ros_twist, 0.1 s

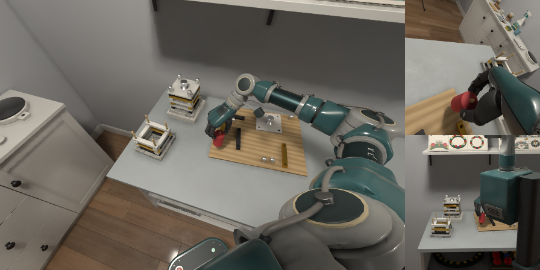R 455 -276 122, 0 -1 -100, 4 100 -1, 37, tips 17 15 125, 20 67 124, 5 66 124, -9 41 66, -22 39 59. Base. Head -26 54. Camera 118 -39 673, 53 -26 -81, -44 -90 0

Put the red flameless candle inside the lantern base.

twist: {linear: {x: 0.111, y: 0.180, z: 0.095}, angular: {x: 0.00, y: 0.01, z: -0.60}}
gripper: {position: 0.021}
thumb: {thumb_x: 0.000, thumb_y: 0.000, thumb_z: 0.000}
index: {index_x: 0.000, index_y: 0.000, index_z: 0.000}
middle: {middle_x: 0.000, middle_y: 0.000, middle_z: 0.000}
ring: {ring_x: 0.000, ring_y: 0.000, ring_z: 0.000}
little: {little_x: 0.000, little_y: 0.000, little_z: 0.000}
cmd_vel: {linear: {x: 0.000, y: 0.000}, angular: {z: 0.00}}
head: {pan: 0.00, tilt: 0.00}
